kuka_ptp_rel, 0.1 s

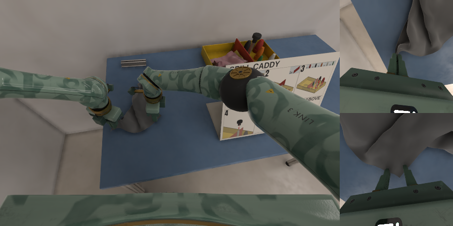R joints 76 -12 -113 46 -109 75 -49, 473 64 17, -1 2 -100, 100 -3 -1, 36. L joints 88 43 -121 104 94 -68 -115, 408 229 43, 1 1 -100, -35 -94 -1, 2. Torso joints 422. Base. Head 0 57. Camera 110 0 596, 54 0 -84, 0 -100 0

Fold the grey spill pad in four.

R: PTP_REL {A1 -0.08, A2 0.08, A3 -0.05, A4 0.23, A5 -0.10, A6 -0.13, A7 0.26}
L: GRIP(1.8)
